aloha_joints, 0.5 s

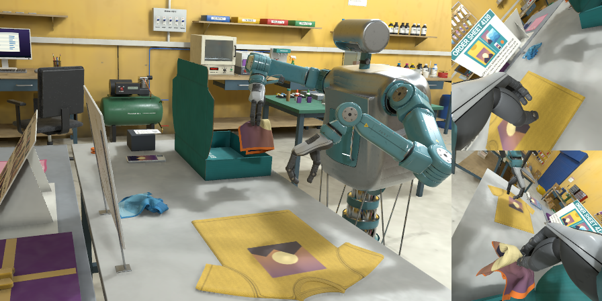R joints 111 38 -91 110 90 -57 19, 479 -52 238, 0 1 -100, 55 84 1, 0, tips 15 36 125, 22 50 126, 4 52 126. L joints 38 56 -14 117 59 -83 17, 500 324 153, 0 -1 -100, -96 27 0, 26, tips 15 -26 124, 21 -68 126, 4 -67 125. Torso joints 279. Base. Camera 1169 1385 568, -36 -89 -27, -93 36 5
[0.669, 0.982, -0.252, 2.037, 1.033, -1.456, 0.292, 0.27, 0.015, -0.026, 0.124, 0.021, -0.068, 0.126, 0.004, -0.067, 0.125, 1.934, 0.667, -1.585, 1.925, 1.575, -0.997, 0.323, 0.00, 0.015, 0.036, 0.125, 0.022, 0.050, 0.126, 0.004, 0.052, 0.126, 0.279, 0.000, 0.000, 0.000]

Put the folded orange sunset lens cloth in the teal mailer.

[0.673, 0.983, -0.251, 2.040, 1.035, -1.460, 0.294, 0.27, 0.015, -0.026, 0.124, 0.021, -0.068, 0.125, 0.004, -0.067, 0.125, 1.992, 0.952, -1.611, 2.089, 1.531, -1.057, 0.452, 0.00, 0.016, 0.051, 0.120, 0.020, 0.042, 0.123, 0.005, 0.047, 0.124, 0.278, 0.000, 0.000, 0.000]
